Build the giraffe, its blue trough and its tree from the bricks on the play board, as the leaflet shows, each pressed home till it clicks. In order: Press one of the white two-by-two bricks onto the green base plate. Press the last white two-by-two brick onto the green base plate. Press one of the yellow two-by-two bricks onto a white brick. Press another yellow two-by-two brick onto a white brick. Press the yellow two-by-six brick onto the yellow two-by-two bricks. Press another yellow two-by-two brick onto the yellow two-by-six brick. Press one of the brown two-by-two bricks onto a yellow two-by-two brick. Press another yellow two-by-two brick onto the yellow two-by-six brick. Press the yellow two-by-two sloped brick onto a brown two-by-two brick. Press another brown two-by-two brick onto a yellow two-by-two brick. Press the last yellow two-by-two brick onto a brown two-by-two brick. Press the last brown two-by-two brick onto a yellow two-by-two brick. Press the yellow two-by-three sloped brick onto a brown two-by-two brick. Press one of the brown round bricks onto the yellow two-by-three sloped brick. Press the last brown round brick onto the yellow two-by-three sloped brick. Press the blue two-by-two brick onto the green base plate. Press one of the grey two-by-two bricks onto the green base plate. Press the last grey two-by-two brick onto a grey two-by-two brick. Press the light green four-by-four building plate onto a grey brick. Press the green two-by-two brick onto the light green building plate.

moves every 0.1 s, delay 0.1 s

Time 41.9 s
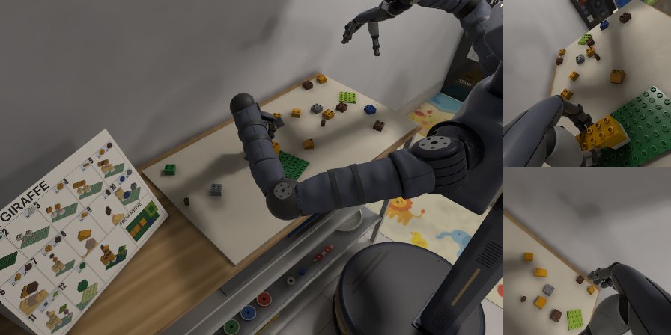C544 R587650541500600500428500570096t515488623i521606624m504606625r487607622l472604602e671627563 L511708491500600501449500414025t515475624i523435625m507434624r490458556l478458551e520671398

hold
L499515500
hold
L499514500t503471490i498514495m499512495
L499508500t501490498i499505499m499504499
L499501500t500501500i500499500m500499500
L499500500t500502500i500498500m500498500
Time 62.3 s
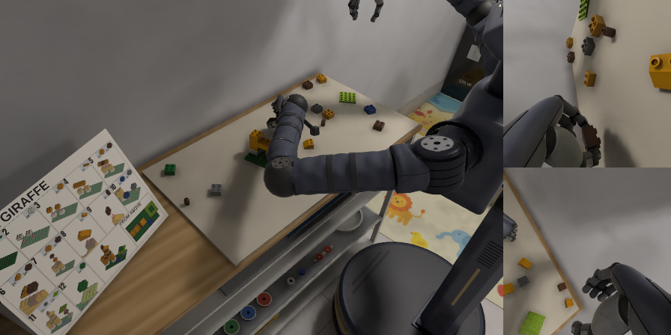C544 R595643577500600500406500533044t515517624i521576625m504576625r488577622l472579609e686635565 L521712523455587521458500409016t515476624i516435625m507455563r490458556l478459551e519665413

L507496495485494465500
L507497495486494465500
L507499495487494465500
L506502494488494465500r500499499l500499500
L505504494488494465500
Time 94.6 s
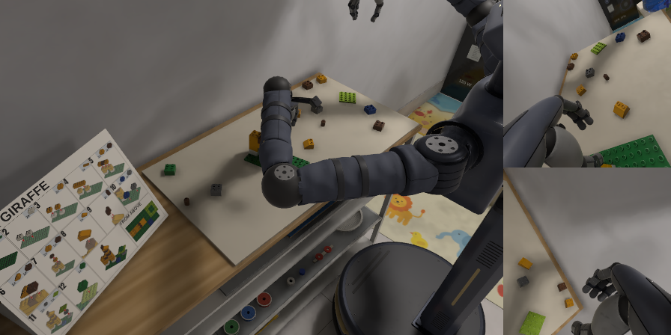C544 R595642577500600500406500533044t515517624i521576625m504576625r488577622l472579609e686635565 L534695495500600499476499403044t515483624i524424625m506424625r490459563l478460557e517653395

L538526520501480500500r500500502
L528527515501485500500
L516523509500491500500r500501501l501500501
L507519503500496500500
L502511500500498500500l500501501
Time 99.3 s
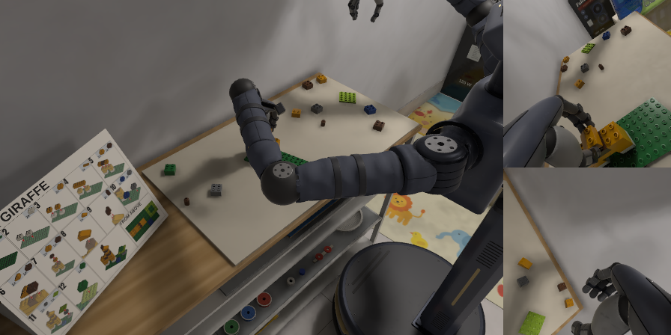C544 R595642577500600500406500533044t515517624i521576625m504576625r488577622l472579609e686635565 L511696489500600500449500414026t515473624i523432626m506432625r490457556l478458551e517655395

L500505500500499500500
L499503500
L498502499
L499502498
L501502498t502473490
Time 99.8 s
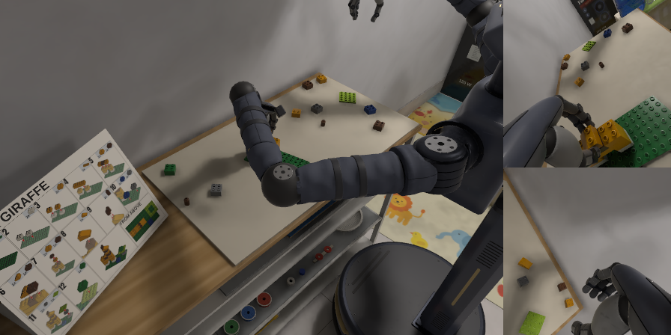C544 R595642577500600500406500533044t515517624i521576625m504576625r488577622l472579609e686635564 L511697489500600500449500414026t515473624i523432626m506432625r490457556l478458551e517656394

L501504499e500497498
L500506500
L500509500
L500511500499500500500
hold
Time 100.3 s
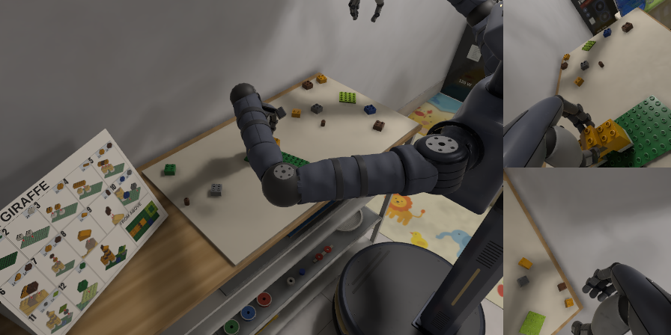C544 R595642577500600500406500533044t515517624i521576625m504576625r488577622l472579609e686635565 L511698489500600501450501413026t515474624i523433625m506433625r490457556l478458551e517655394

hold
L500504499t502479494i499511497m500509497
L500501499t500493498i500504499m500503499
L500500500t500501500i500499500m500499500
L500498500t500502500i500498500m500498500
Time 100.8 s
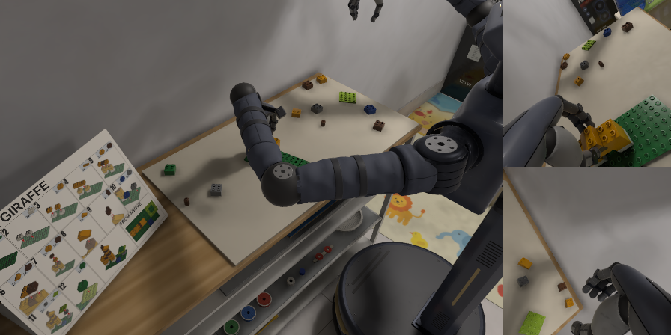C544 R595643577500600500406500533044t515517624i521576625m504576625r488577622l472579609e686635565 L511698489500600500450500414028t515475624i524432625m506432625r490457556l478458551e517655394

L500489499t500503500i500497500m500497500
L501479500t500503500i500496500m500496500
L506472502t500507500i500493500m500494500r500502504l500502504
L514472505t500505500r500501503l500501503
L531481512i500497500r500502506l501502506
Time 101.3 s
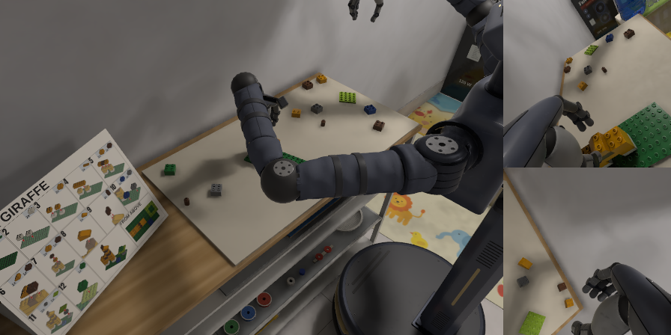C544 R595642577500600500406500533044t515517624i521576625m504576625r488577622l472579609e686635565 L514688490500600500450500414042t514482624i524424626m506425625r490458559l478460553e517652395

L547492518r500501504l501500503e499494510
L557500522500501500500m500499500r500500504l500500503e499496515
L560503523r500500502l500500502e499496520
L561507523r500500502
L560508523r500500502
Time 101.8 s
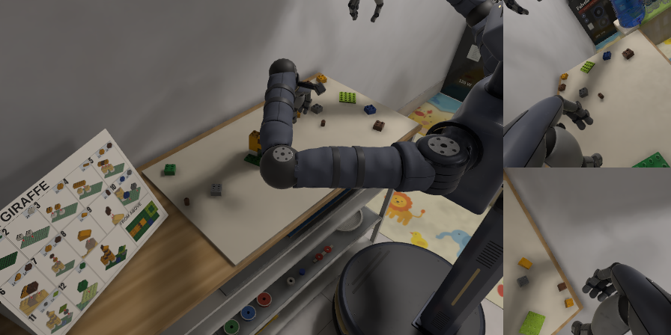C544 R595643577500600500406500533044t515517624i521576625m504576625r488577622l472579609e686635564 L540687500500600500449500414044t514483624i524424626m506424625r490459564l478460558e516649402

L560509523r500500502l501500501
L561511522500501500500r500501501
L560512522r500501501e508499542
L560513523e511498545
L559514523
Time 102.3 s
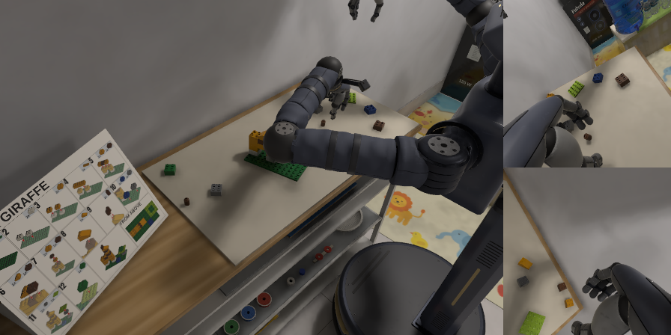C544 R595642577500600500406500533044t515517624i521576625m504576625r488577622l472579609e686635564 L576693514499600499448499414044t514483624i524424626m506424625r490460566l479460559e520649427

L559516522l500501501
L558517522
L557519521
L549520518501501500500
L539520515
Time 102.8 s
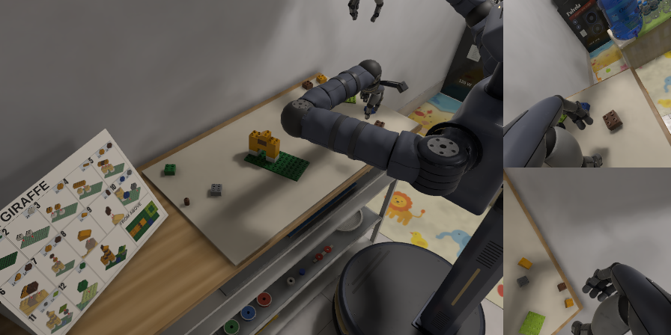C544 R595642577500600500406500533044t515517624i521576625m504576625r488577622l472579609e686635564 L604702525499600499448499415044t514483624i524424626m506424625r490460566l479461560e530652449

L524519510
L512516505
L504510501
hold
hold
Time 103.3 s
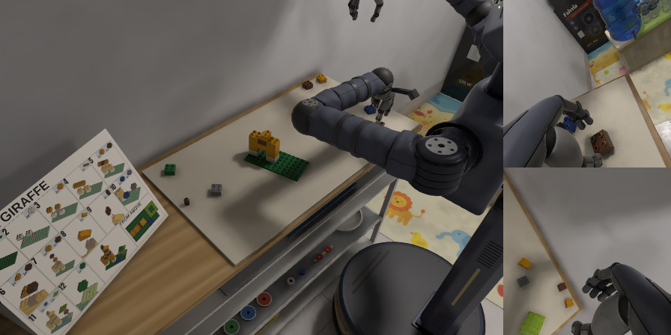C544 R595642577500600500406500533044t515517624i521576625m504576625r488577622l472579609e686635564 L614710528499600500447500415044t514483624i524424626m506424625r490460566l479461560e538658458

L500509499e500502499
L500517499500501499500
L500519499
L500516500i500501500
L500510500t501494500i500503500m500502500r500500499l500499499
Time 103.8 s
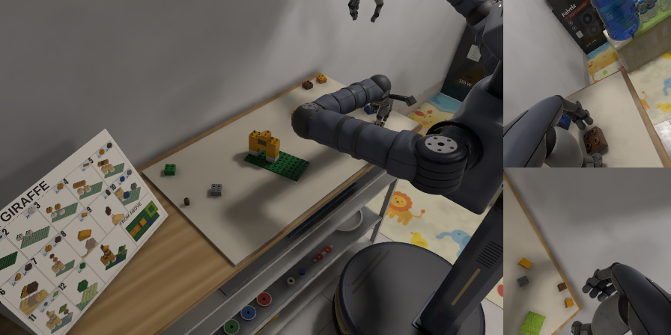C544 R595643577500600500406500533044t515517624i521576625m504576625r488577622l472579609e686635564 L614717528500600500447500415044t514483624i524424626m506424625r490460566l479461560e538662457

L500505500t501497500i500504500m500503500r500499500
Lt500496500i500505500m500504500r500499500
Lt500496500i500506500m500504500r500500501l500500501
Li500506500m500504500
Lt500497500i500506500m500504500
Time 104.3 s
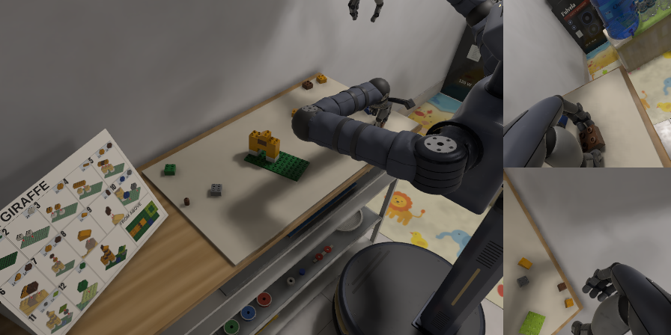C544 R595643577500600500406500533044t515517624i521576625m504576625r488577622l472579609e686635564 L614718528500600500447500415031t515477624i524432626m506429625r490460567l478461560e538663457

Lt500501500i500501499m500504500
Lm500504500
Lm500504500
Lt500498500m501500500r500500499
Lt501487497i499505499m500504498r500500498l501500498
